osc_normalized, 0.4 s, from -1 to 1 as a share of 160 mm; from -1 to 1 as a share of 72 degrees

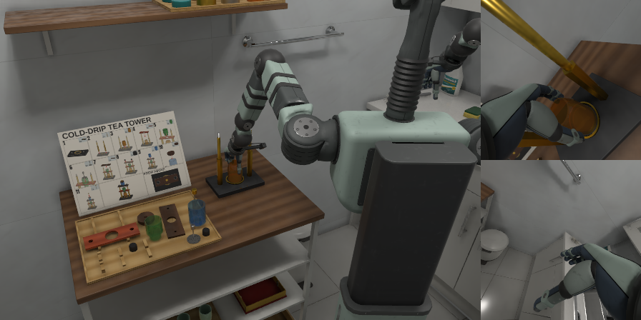R 418 -238 428, 0 0 -100, 100 0 0, 81, tips 13 -10 103, 18 89 104, 3 90 105, -11 90 102. L 497 394 81, 0 -1 -100, -91 -42 0, 68, tips 13 1 104, 20 -79 105, 5 -79 105, -8 -33 51. Base. Camera -768 360 879, 85 1 -52, 1 -100 0

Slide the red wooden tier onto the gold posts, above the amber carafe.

[0.000, 0.000, 0.000, 0.000, 0.000, 0.000, -1.00, 0.000, 0.000, 0.000, 0.000, 0.000, 0.000, 0.000, 0.000, 0.000, 0.000, 0.000, 0.000, 0.001, 0.003, 0.011, 0.000, 0.000, 0.000, -0.68, 0.000, 0.000, 0.000, 0.000, 0.000, 0.000, 0.000, 0.000, 0.000, -0.002, -0.003, 0.007, 0.000, 0.000, 0.000]
